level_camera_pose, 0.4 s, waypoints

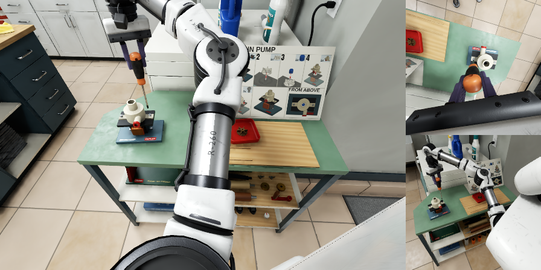R -202 285 552, 1 100 -7, -90 -2 -43, 31. Base. Head -24 48. Camera 591, 0 74 67, 100 0 0
R449571388501600493410498457031 B500500500 E500500

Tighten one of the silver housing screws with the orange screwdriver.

R449575388501600493410498457022
